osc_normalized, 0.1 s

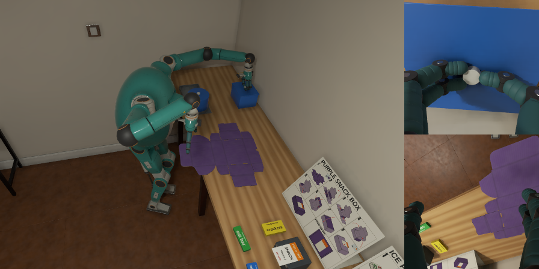R 300 -378 303, 0 0 -100, 0 100 0, 126, tips 0 -75 146, 12 74 147, -12 74 147. L 572 408 114, 4 -3 -100, -41 91 -4, 13, tips 0 17 129, 12 -13 131, -12 -13 131. Base. Camera 437 -1304 1241, -6 72 -69, 99 14 5

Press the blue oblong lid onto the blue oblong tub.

[0.000, 0.000, 0.000, 0.000, 0.000, 0.000, -1.00, 0.000, 0.000, 0.000, 0.000, 0.000, 0.000, 0.000, 0.000, 0.000, -0.004, 0.000, -0.036, -0.002, 0.006, 0.002, 1.00, 0.000, 0.000, 0.000, 0.000, 0.000, 0.000, 0.000, 0.000, 0.000, 0.000, 0.000, 0.000]
